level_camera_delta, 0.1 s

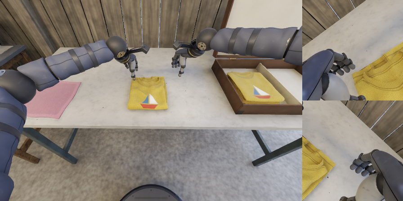R 133 380 545, -11 99 -1, -25 -2 97, 60, tips 15 9 124, 21 84 125, 4 84 125, -13 84 121, -28 86 109. L -86 402 544, 11 99 1, -2 1 -100, 59, tips 15 -10 125, 21 -84 126, 4 -85 125, -12 -85 122, -27 -87 109. Base. Head 0 49. Camera 486, 0 75 66, 100 0 0

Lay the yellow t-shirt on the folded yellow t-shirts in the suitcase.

R478506512500500502501t500500500i500500500m500500500r500500500l500500500 L487495513502515498501t500501500i500500500m500500500r500500500l500500500 B500500500
